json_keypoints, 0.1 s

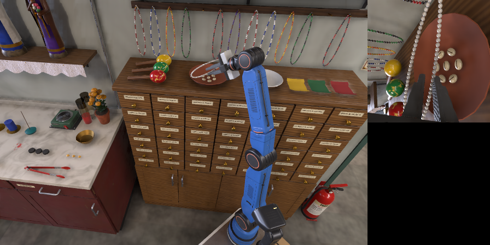R 773 -86 1457, 82 4 -58, -57 -8 -82, 15. Camera 54 654 2055, 57 -45 -69, -62 -79 0
{"arm": {"points": [675.1, -90.5, 1525.8, 783.1, -84.2, 1471.1, 763.0, -87.1, 1442.3]}}

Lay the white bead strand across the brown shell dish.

{"arm": {"points": [677.8, -91.7, 1519.1, 782.6, -85.7, 1458.5, 761.8, -88.6, 1431.8]}}
